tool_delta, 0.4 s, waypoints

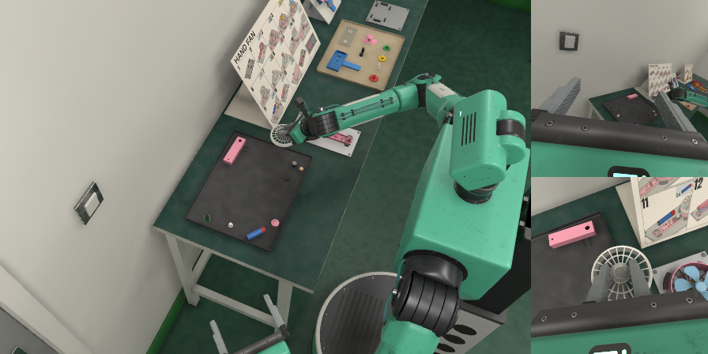R 81 1422 1103, -58 71 39, 56 0 83, 28. L -38 1051 341, -41 7 91, 90 -13 41, 110. Base. Camera 1526, 1 84 54, 100 -1 0

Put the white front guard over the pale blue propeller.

R482591485499499501472 L500500500 B500500500
